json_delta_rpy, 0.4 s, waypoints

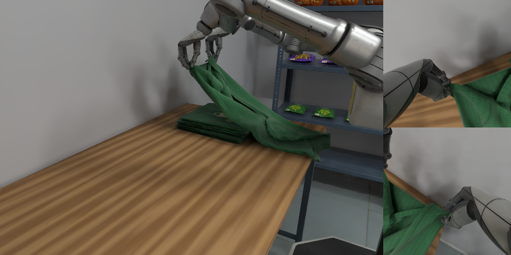R 736 -157 282, -1 0 -100, 100 1 -1, 0, tips 17 43 135, 25 60 136, 6 59 137, -11 52 131. L 736 56 279, -1 0 -100, -97 -22 1, 0, tips 18 -47 134, 25 -57 135, 6 -58 135, -11 -52 132. Base. Camera 96 1095 475, 49 -80 -36, -85 -52 0

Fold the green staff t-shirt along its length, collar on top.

{"right": {"position": {"x": 25.4, "y": 4.3, "z": -41.0}, "rotation": {"roll": 0.2, "pitch": 3.7, "yaw": 0.0}, "thumb": {"thumb_x": 1.0, "thumb_y": 11.2, "thumb_z": -4.1}, "index": {"index_x": -1.1, "index_y": -7.2, "index_z": -2.5}, "middle": {"middle_x": 0.2, "middle_y": -5.3, "middle_z": -2.3}}, "left": {"position": {"x": 25.4, "y": 5.3, "z": -38.8}, "rotation": {"roll": -1.4, "pitch": 3.8, "yaw": -4.4}, "thumb": {"thumb_x": 1.1, "thumb_y": -15.3, "thumb_z": -6.2}, "index": {"index_x": -2.0, "index_y": 9.0, "index_z": -4.0}, "middle": {"middle_x": -0.2, "middle_y": 5.3, "middle_z": -2.7}, "ring": {"ring_x": 0.0, "ring_y": 0.1, "ring_z": 0.0}}, "base": {"forward": 0.1, "left": 0.0, "turn_left": 0.0}}
